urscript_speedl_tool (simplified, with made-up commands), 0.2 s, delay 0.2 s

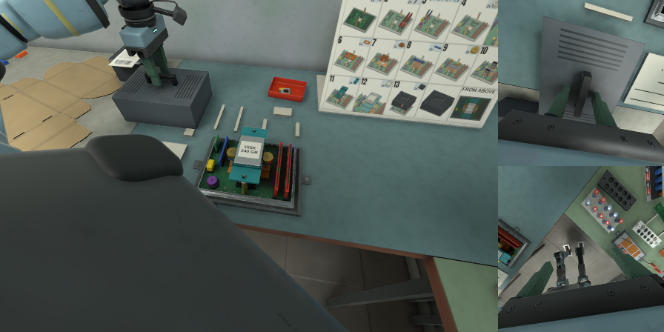R 306 83 -28, 0 100 0, 73 0 -69, 110. L -231 299 511, -1 100 -1, -17 -1 -99, 42. Base. Head 43 54. Camera 399, 0 81 59, 100 0 0

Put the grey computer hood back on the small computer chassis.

right: speedl(in_tool([0.000, 0.000, 0.000, 0.00, 0.00, 0.00]), a=5)
right: rq_move(0)
left: speedl(in_tool([0.000, 0.000, 0.000, 0.00, 0.00, 0.00]), a=5)
left: rq_move(190)
set_base([0.000, 0.000, 0.00])
set_head([0.00, 0.00])
